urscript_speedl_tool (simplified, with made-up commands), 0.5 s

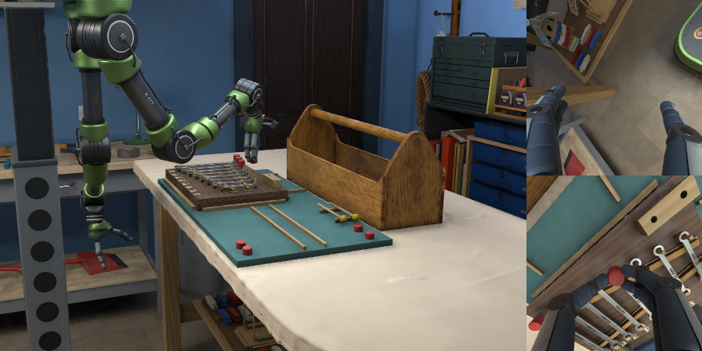R -34 444 2113, -1 100 -6, -23 -6 -97, 15, tips 0 -16 145, 12 18 146, -12 15 146. L -573 864 2322, 49 84 22, -52 49 -70, 126, tips 0 75 145, 12 -74 147, -12 -74 147. Base. Camera 1528, 0 23 97, 100 0 0

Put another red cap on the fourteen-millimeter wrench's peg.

right: speedl(in_tool([-0.054, -0.055, 0.023, 0.00, 0.00, 0.02]), a=5)
right: rq_move(255)
right: set_thumb([0.000, 0.000, 0.000])
right: set_index([0.000, 0.000, 0.000])
right: set_middle([0.000, 0.000, 0.000])
left: speedl(in_tool([0.000, 0.000, 0.000, 0.00, 0.00, 0.00]), a=5)
left: rq_move(0)
left: set_thumb([0.000, 0.000, 0.000])
left: set_index([0.000, 0.000, 0.000])
left: set_middle([0.000, 0.000, 0.000])
set_base([0.000, 0.000, 0.000])
